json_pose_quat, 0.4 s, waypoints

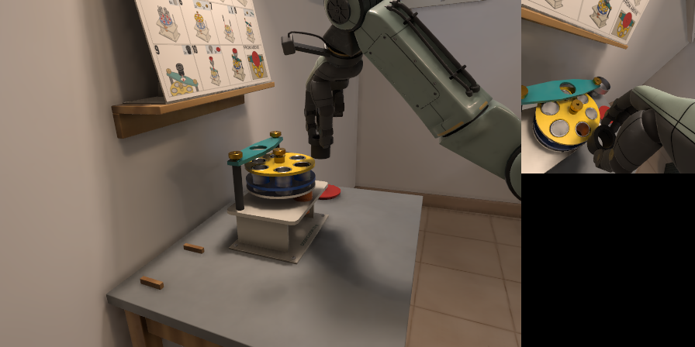R 493 -244 242, 2 -3 -100, 20 -98 3, 42, tips 19 26 149, 31 86 150, 8 86 150, -14 52 67. Camera 500 439 397, 17 -93 -32, -99 -15 -6
{"arm": {"position": [0.493, -0.244, 0.242], "rotation": [0.016, 0.995, 0.098, 0.008], "gripper": 0.042, "thumb": [0.019, 0.026, 0.149], "index": [0.031, 0.086, 0.150], "middle": [0.008, 0.086, 0.150], "ring": [-0.014, 0.052, 0.067]}}

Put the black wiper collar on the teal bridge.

{"arm": {"position": [0.601, -0.284, 0.270], "rotation": [0.007, 0.998, 0.069, 0.004], "gripper": 0.027, "thumb": [0.020, 0.044, 0.145], "index": [0.030, 0.076, 0.148], "middle": [0.008, 0.078, 0.148]}}
